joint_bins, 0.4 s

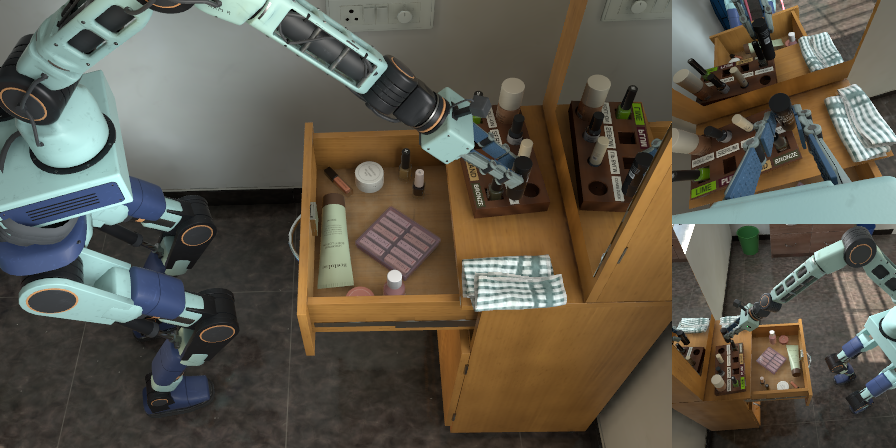R joints 29 45 9 90 63 -4 111, 725 -287 883, 68 -26 -69, -36 -93 1, 29. Torso joints 291. Base. Camera 282 -912 1817, 12 55 -83, 95 -30 -6

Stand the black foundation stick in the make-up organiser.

130 153 134 98 119 144 114 30 128 128 128 128
